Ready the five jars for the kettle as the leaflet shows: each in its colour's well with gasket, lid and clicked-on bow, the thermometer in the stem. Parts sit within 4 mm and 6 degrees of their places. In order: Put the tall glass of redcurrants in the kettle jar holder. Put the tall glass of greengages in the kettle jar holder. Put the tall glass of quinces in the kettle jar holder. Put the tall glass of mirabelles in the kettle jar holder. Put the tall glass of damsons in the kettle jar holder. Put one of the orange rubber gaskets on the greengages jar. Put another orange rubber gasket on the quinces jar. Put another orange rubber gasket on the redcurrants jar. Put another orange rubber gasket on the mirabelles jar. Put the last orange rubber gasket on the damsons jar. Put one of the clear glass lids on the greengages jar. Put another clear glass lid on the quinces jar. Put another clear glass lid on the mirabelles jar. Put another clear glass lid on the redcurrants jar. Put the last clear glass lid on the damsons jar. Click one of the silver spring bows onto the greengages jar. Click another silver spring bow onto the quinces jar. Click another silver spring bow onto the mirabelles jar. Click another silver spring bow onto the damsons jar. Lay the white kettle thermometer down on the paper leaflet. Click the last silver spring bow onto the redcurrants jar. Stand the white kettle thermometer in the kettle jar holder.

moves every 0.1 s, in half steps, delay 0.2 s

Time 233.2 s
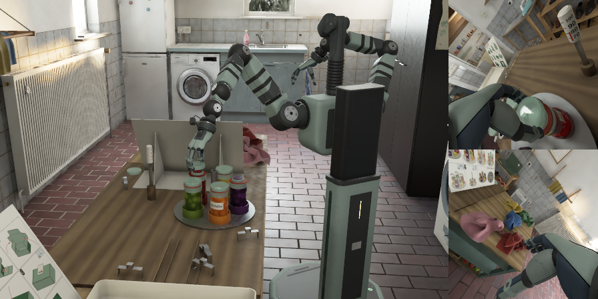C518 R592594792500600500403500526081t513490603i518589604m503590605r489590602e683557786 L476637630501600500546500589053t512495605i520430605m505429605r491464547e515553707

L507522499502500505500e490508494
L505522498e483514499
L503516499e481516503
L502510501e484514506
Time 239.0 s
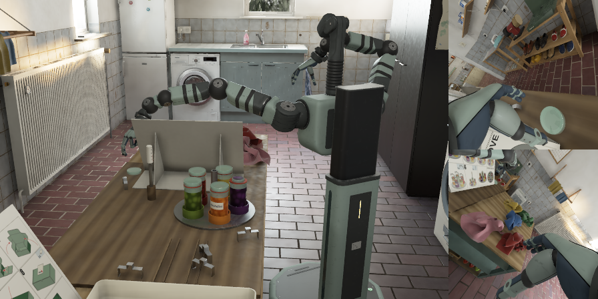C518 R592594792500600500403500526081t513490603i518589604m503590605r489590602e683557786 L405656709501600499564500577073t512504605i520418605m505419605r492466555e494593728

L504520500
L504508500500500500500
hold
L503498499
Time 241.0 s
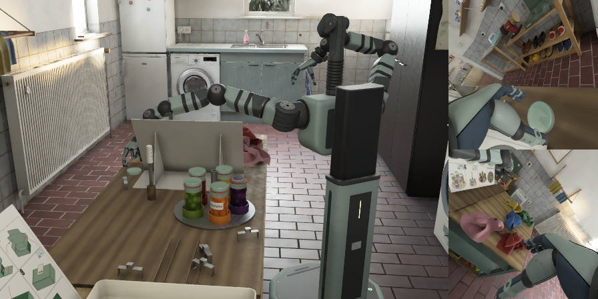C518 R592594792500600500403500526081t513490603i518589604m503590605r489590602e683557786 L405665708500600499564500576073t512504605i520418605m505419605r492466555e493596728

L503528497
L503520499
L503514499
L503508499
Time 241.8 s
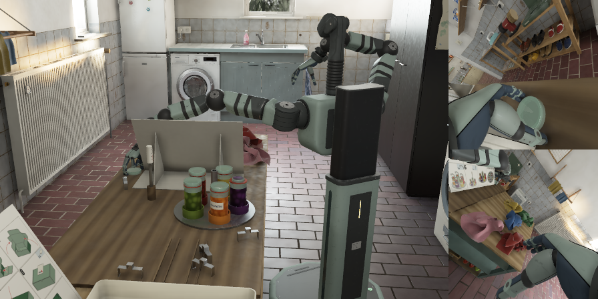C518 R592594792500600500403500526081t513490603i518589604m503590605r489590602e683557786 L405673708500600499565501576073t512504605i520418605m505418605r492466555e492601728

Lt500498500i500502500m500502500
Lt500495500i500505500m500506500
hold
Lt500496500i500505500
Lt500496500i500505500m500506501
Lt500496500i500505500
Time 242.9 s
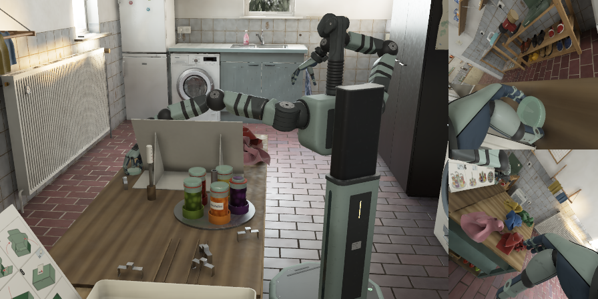C518 R592594792500600500403500526081t513490603i518589604m503590605r489590602e683557786 L405673708500600499564501576057t512496605i520428605m505425605r492466555e492601728

Lm500505500
Lm500505500
Lm500502500
Lt500495500i500502500
Lt500491500i500504500m500504500r500500498
Lt501487500i500506500m500506500
Lt501489500r500500497
Lt501489500i500507500m500508499
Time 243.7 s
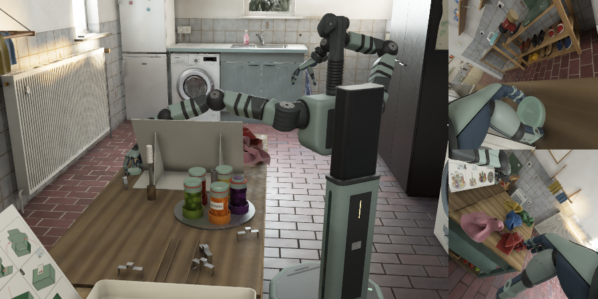C518 R592594792500600500403500526081t513490603i518589604m503590605r489590602e683557786 L405673708500600499564501576055t512495605i520428605m505427605r492466554e492601728

Lr500500498
Li499507500r500500498
L504498502r500500498
R507498505500502500500 L503490503500502500500
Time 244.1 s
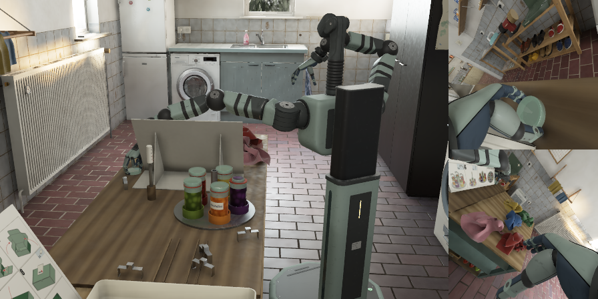C518 R592594792500600500403500526081t513490603i518589604m503590605r489590602e683557786 L405673708500600499564501576053t513495605i520429605m506428605r492466551e492601728

R514496514500506500500 L501476507500504500500r500500498
R526494530500510500500 L498462525502508501500
R537494546500512500500 L496450546500512500500
R548496561500512500500 L497438564499514502500t500488500r500499499
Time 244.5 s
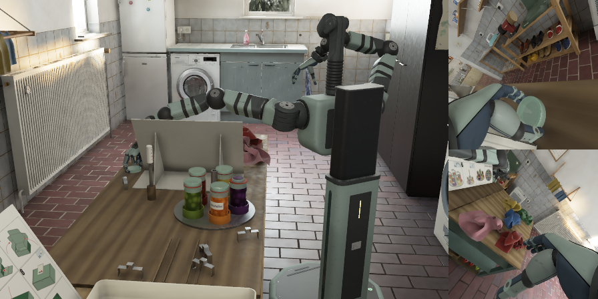C518 R595594796501600500405501530081t513490603i518589604m503590605r489590602e685557786 L404669711500600500567500574053t513495605i520429605m506429605r492466549e493599729

R555496575502514501500 L500430574500516500500
R559498581502514501500 L503424577500518500500
R559498581500514500500 L509420573500518500500
R560496579500514500500 L517416568500518500500r500499499
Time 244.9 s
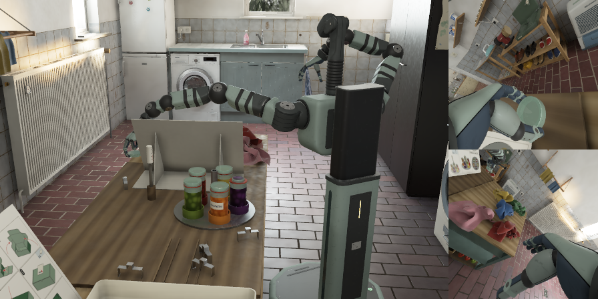C518 R606593812500600500408500540081t513490603i518589604m503590605r489590602e691561786 L404654727500600499576501566053t513495605i520429605m506429605r492465548e496593732

R560496579502514501500 L524414562500518500500
R561498582502514501500e504512510 L531410554500518500500
R561498582500514500500e496508514 L539408547500520500500
R561500582500514500500 L547408537500520500500
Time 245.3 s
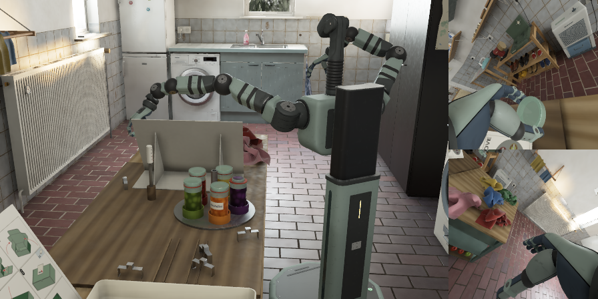C518 R618593830500600500413500549081t513490603i518589604m503590605r489590602e694564787 L408636741500600499584500554053t513495605i520429605m506429605r492464547e502583736

R559500581503514499500 L553408529500520500500e550444516
R558498579503514499500 L560410517500520500500
R555496575501512498500 L565414505500520500500
R548498566500512500500 L570416494500518500500
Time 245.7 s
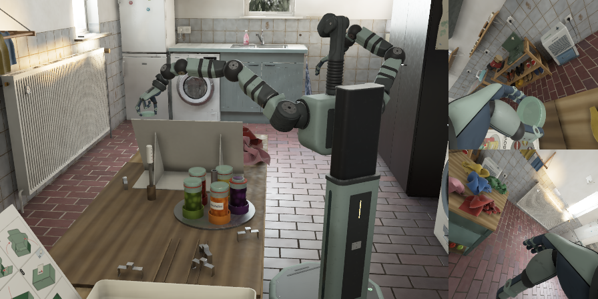C518 R631593848500600500419500558081t513490603i518589604m503590605r489590602e692564789 L419616748499600499591501541053t513495605i520429605m506429605r492464547e514569740

R537498550502510501500 L573420485501518498500
R525498532503508499500 L577428476501518498500
R516498518503506499500 L576434469500516500500
R508498508 L566448467498514499500
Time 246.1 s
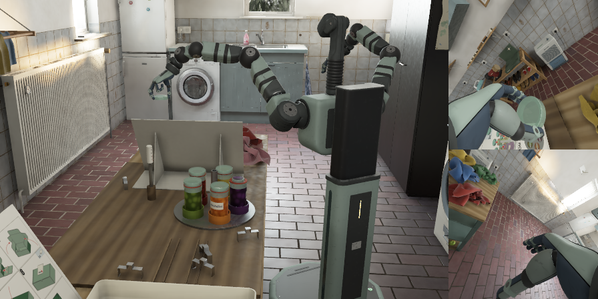C518 R640592860500600500423500564081t513490603i518589604m503590605r489590602e688563791 L435599746500600500596500527053t513495605i520429605m506429605r492464547e531556740

L556464469498510499500
L539482475501508498500
L524496484501506498500
L511500489
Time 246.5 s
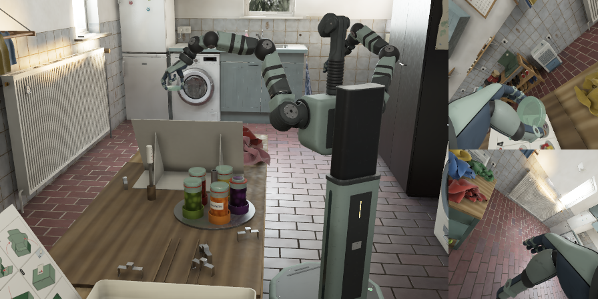C518 R641592862500600500424500565081t513490603i518589604m503590605r489590602e687563791 L447590740499600500598501519053t513495605i520429605m506429605r492464547e543550738

hold
hold
hold
hold
L499500497
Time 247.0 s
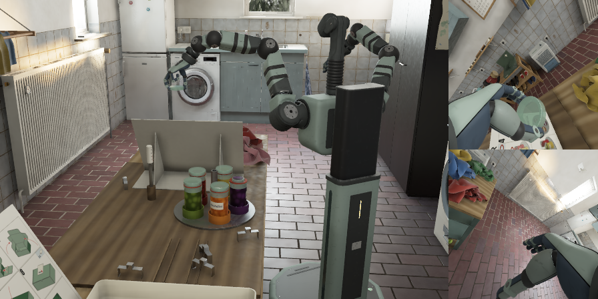C518 R641592862500600500424500565081t513490603i518589604m503590605r489590602e687563791 L449590739500600500598500518053t513495605i520429605m506429605r492464547e544550738

R500498496 L497502497
hold
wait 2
B500501501
B496504508
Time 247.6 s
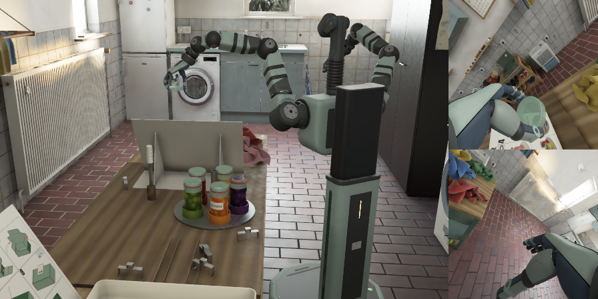C518 R641592861500600500424500565081t513490603i518589604m503590605r489590602e687563791 L448591739500600500598500518053t513495605i520429605m506429605r492464547e544550738

B488511521
R498496490500500500500 B480519535
B472526548
B466531559
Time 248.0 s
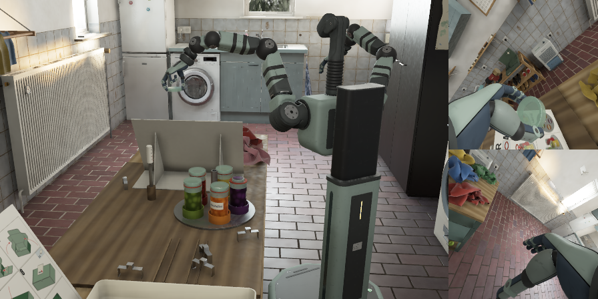C518 R630593858499600499420500560081t513490603i518589604m503590605r489590602e680563789 L445590724500600499597501523053t513495605i520429605m506429605r492464547e540550727

B461535566
R503500499 B459537570
B459537571
B460536569
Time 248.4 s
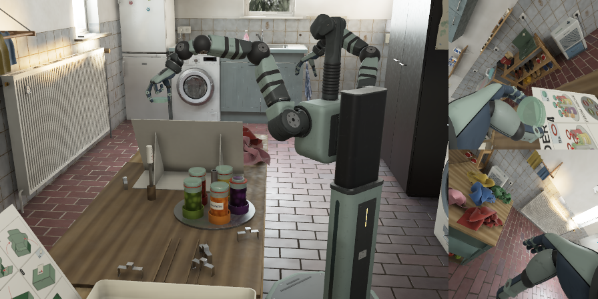C518 R593592834500600500410500543081t513490603i518589604m503590605r489590602e657563778 L438591667500600500591500542053t513495605i520429605m506429605r492464547e531550691

B463533563
B468528555
B475523544
B483516530
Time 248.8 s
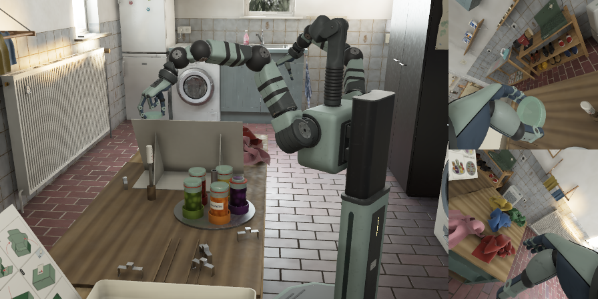C518 R563592806500600500403500525081t513490603i518589604m503590605r489590602e636563764 L443591611500600500581500559053t513495605i520429605m506429605r492464547e530550653

B492508515
Lt499488500i500505500 B498505508
B498510514
B494520528
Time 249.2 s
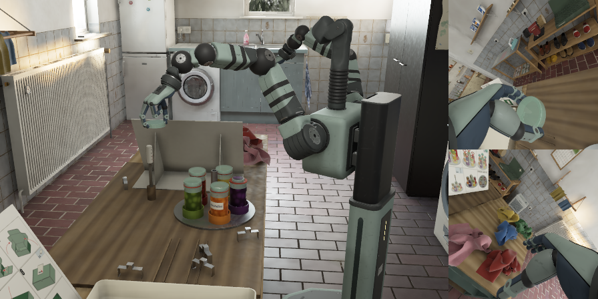C518 R555592797500600500402500519081t513490603i518589604m503590605r489590602e629563759 L447591595500600500577500564053t512495605i520429605m506429605r492464547e531550642

B491530542
B488539554
B485545562
Lt501488499 B483549568
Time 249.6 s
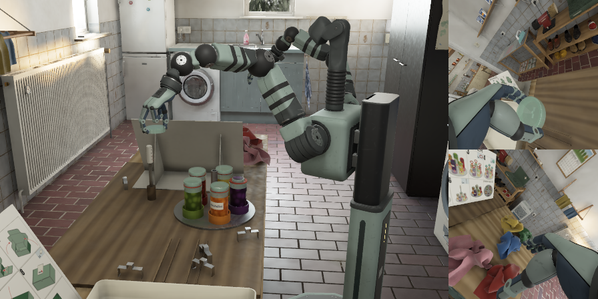C518 R533592777500600500400500507081t513490603i518589604m503590605r489590602e613563748 L451591564500600500569500573053t511495605i520429606m506429605r492464547e528550620

B483550572
B483550572
B484548568
B485544562
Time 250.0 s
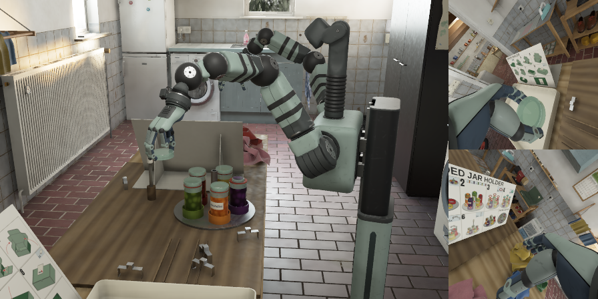C518 R502592735500600500401500485081t513490603i518589604m503590605r489590602e585563724 L467591510500600500551500586053t512495604i520429606m506429605r492464547e531550581

B488538554
B491530543
Lt502488500i499505500m500506500 B494520529
L502494512 B497510514
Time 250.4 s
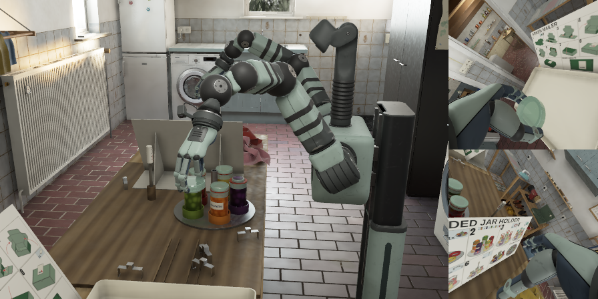C518 R484592698500600500405500469081t513490603i518589604m503590605r489590602e568563702 L488591469500600501536499593053t512495604i520429606m506429605r492464547e538550552

hold
L501496507498500499500
hold
hold
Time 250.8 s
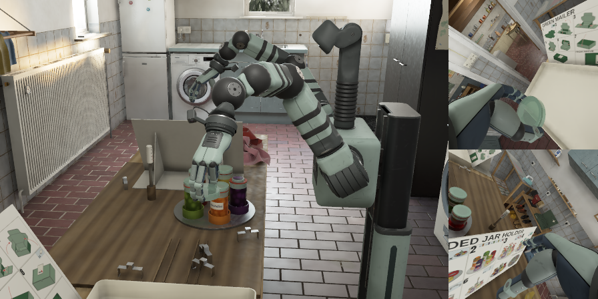C518 R482593694500600500406500467081t513490603i518589604m503590605r489590602e566563698 L491591466500600500534500594053t513495605i520429606m506429606r492464547e540550548

hold
hold
hold
hold
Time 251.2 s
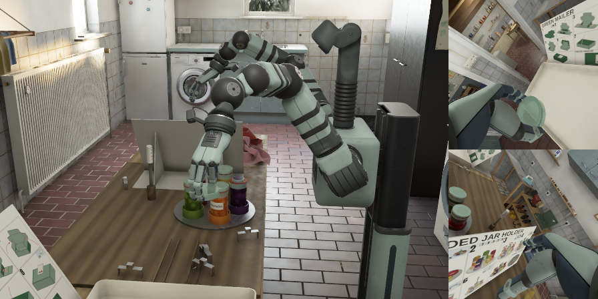C518 R482592693500600500406500467081t513490603i518589604m503590605r489590602e566563698 L491591465500600500534500594053t513495605i520429606m506429606r492464547e540550548

hold
Le514490497
Le531480493
Le535478489
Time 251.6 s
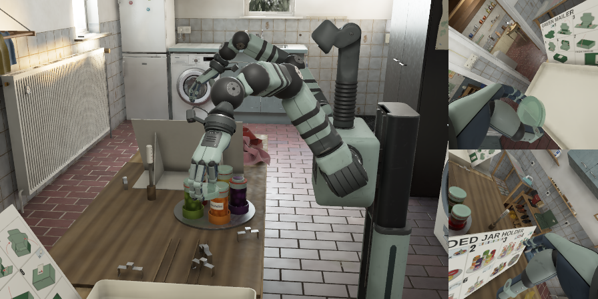C518 R482592694500600500406500467081t513490603i518589604m503590605r489590602e566563698 L491591466500600500534500594053t513495605i520429606m506429606r492464547e541549548

Le531482487
L503498499e531484483
Le530484480
Le529486477
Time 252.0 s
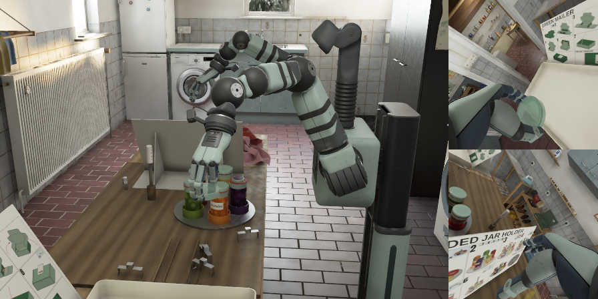C518 R482592694500600500406500467081t513490603i518589604m503590605r489590602e566563698 L491591466500600500534500594053t513495605i520429606m506429606r492464547e549545545

Le526488474
Le523492471
L503498499t499488500e522494468
Le519496465
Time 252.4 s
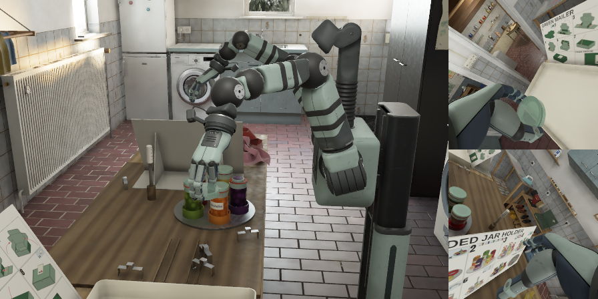C518 R482592694500600500406500467081t513490603i518589604m503590605r489590602e566563698 L491591466501600500534500594053t513495605i520429606m506429606r492464547e555542539

L503498499499500502500e517498464
L501498498e513502464
L491496505500502500500
R503498499 L479496515500504500500
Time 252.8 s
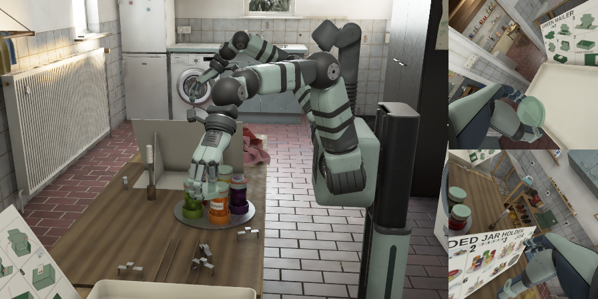C518 R482592694500600500406500467081t513490603i518589604m503590605r489590602e566563698 L491591466500600499535501594053t512495605i520429606m506429606r492464547e560541531

L462494529500512500500
L448494541500520500500
L436498555500526500500
L428504568500532500500
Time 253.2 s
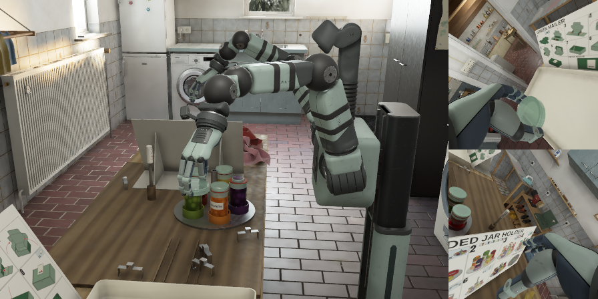C518 R482592693500600500406500467081t513490603i518589604m503590605r489590602e566563698 L483590471500600499543500590053t512495605i520429606m506429606r492464547e557542532

L428508574500536500500
L432512575500536500500t501488500m500507499
L435516579501536503500
L437520582501538503500
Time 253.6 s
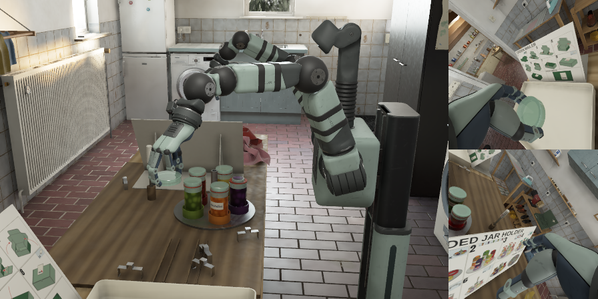C518 R482592694500600500406500467081t513490603i518589604m503590605r489590602e566563698 L466592487501600499565500576053t512495605i520429606m506429606r492464547e551544534

L444522583500536500500
L449526587500534500500
L456530590500534500500
L461532592500532500500
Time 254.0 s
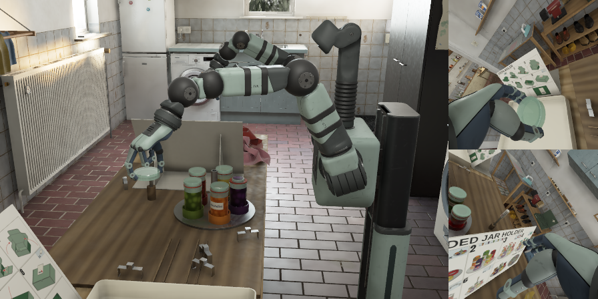C518 R482592693500600500406500467081t513490603i518589604m503590605r489590602e566563698 L453597506500600499583500556053t512495605i520429606m506429606r492464547e546546536

L471536594502528501500
L481538596501524503500
L494538597500520500500
L505536597500518500500
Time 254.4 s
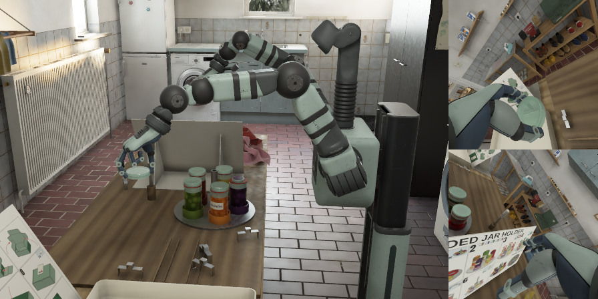C518 R482592694500600500406500467081t513490603i518589604m503590605r489590602e566563698 L445606527500600499593500536053t512495605i520429606m506429606r492464547e542548541

L519536595502514501500
L531534593502510501500
L542530591500508500500
L553526587500506500500e524490532
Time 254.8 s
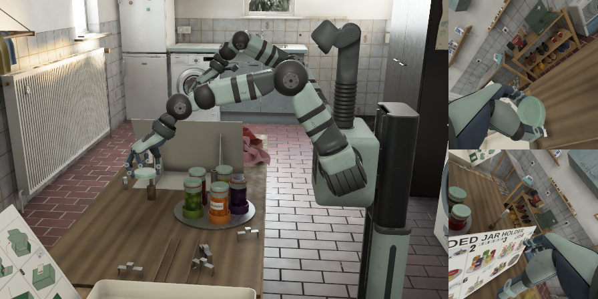C518 R482592694500600500406500467081t513490603i518589604m503590605r489590602e566563698 L448614549500600500597500526053t512495605i520429606m506429606r492464547e544547548

L560522584500504500500
L566518580500504500500
L572516576500504500500
L578512572503506499500t502488499e540488519
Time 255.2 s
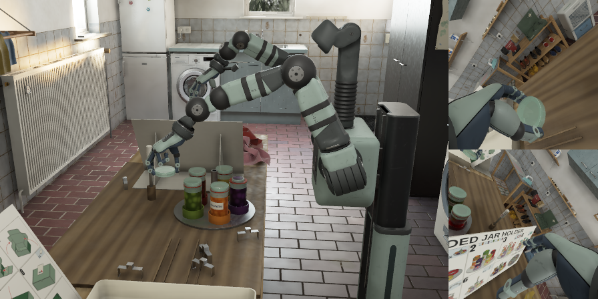C518 R482592694500600500406500467081t513490603i518589604m503590605r489590602e566563698 L461619569500600499598501522053t512495605i520429606m506429606r492464547e552545556

L581510571503508499500e530488500
L580508568500508500500e519492486
L581506566500508500500e510494482
L583504565501512498500e501496481
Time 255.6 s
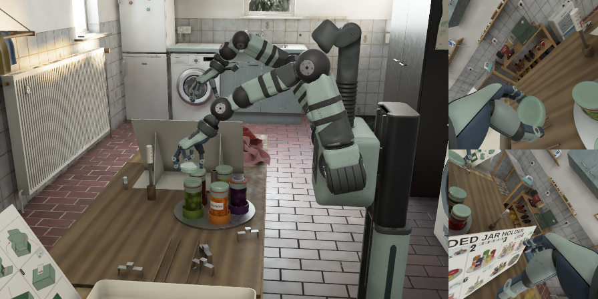C518 R482592694500600500406500467081t513490603i518589604m503590605r489590602e566563698 L478622585499600499599501517053t514495604i520429606m506429606r492464547e560542557

L585506566501514498500e494498484
L585508566501518498500e487504490
L583512567500522500500t499488500e476508496
L580520564500526500500e466512503
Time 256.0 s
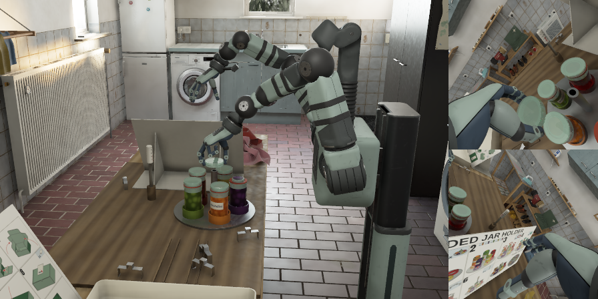C518 R482592694500600500406500467081t513490603i518589604m503590605r489590602e566563698 L496623600500600500600500506053t514495604i520429606m506429606r492464547e560541553

L567534556501528498500e456518512
L552544548501526498500e449524518
L533546531500522500500e457524519
L514540514500516500500
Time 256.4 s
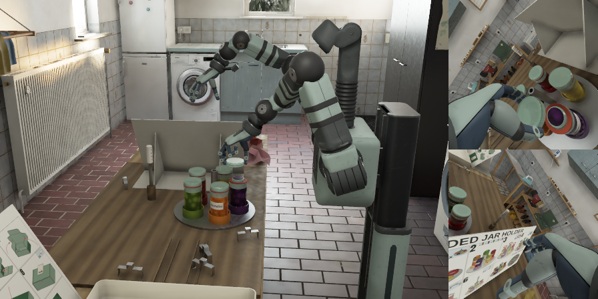C518 R482592694500600500406500467081t513490603i518589604m503590605r489590602e566563698 L511630613500600499599500486053t513495605i520429606m506429606r492464547e551545555

L503528503
L501518498501504498500
hold
hold
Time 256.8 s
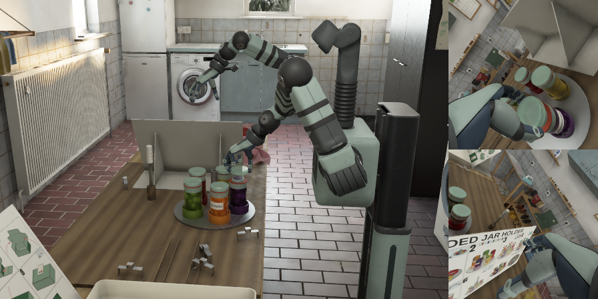C518 R482592694500600500406500467081t513490603i518589604m503590605r489590602e566563698 L512637615500600499598500478053t513495605i520429606m506429606r492464547e547547557

L501498498
hold
hold
L502500496499500502500
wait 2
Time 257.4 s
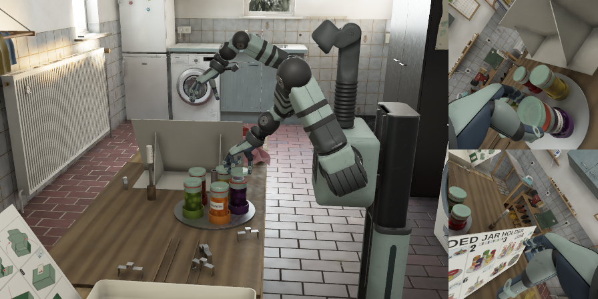C518 R482592694500600500406500467081t513490603i518589604m503590605r489590602e566563698 L512637615500600499597500478053t513495605i520429606m506429606r492464547e547548558

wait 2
L499506497
L497516497502500501500
L498520495
L500520496
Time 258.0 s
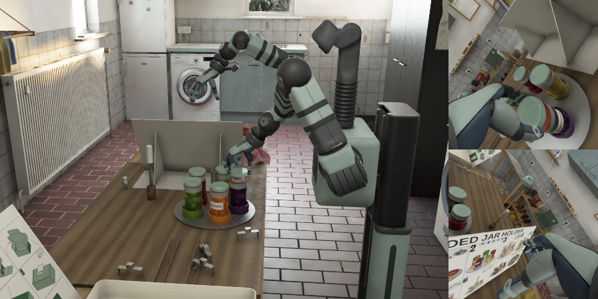C518 R482592694500600500406500467081t513490603i518589604m503590605r489590602e566563698 L511639615500600499597500478053t513495605i520429606m506429606r492464547e546548558

L501516498
L503510499
hold
hold
